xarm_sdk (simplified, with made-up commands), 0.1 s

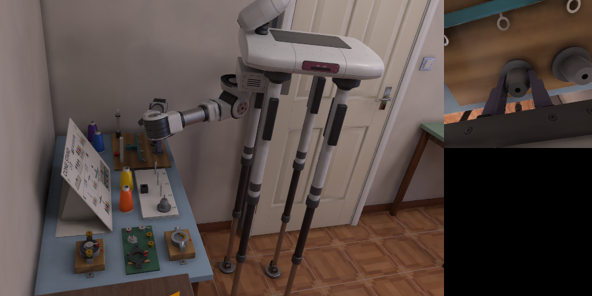R 562 -150 39, 0 1 -100, 25 -97 -1, 33. Base. Camera 409 1511 998, -8 -87 -49, -99 3 11
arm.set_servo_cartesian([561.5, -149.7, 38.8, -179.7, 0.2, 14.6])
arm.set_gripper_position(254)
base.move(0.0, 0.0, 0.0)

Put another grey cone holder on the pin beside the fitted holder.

arm.set_servo_cartesian([560.8, -141.8, 72.3, -179.7, 0.1, 14.7])
arm.set_gripper_position(4)
base.move(-0.1, -0.2, 0.0)
